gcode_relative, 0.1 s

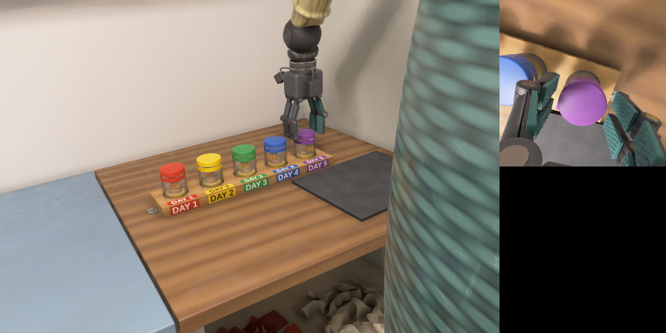R 761 -387 93, 0 0 -100, -14 -99 0, 67. Base. Camera 16 326 447, 74 -54 -40, -61 -79 -8

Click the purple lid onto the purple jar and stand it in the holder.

G91 G1 X0.2 Y-0.3 Z5.5
